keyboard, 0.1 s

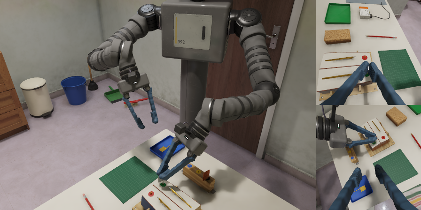R -46 497 690, 33 84 -43, -90 13 -42, 34. L 2 596 544, -63 70 -34, -48 0 88, 0. Camera 708, -1 53 85, 100 2 0

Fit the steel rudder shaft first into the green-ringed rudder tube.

L> f2
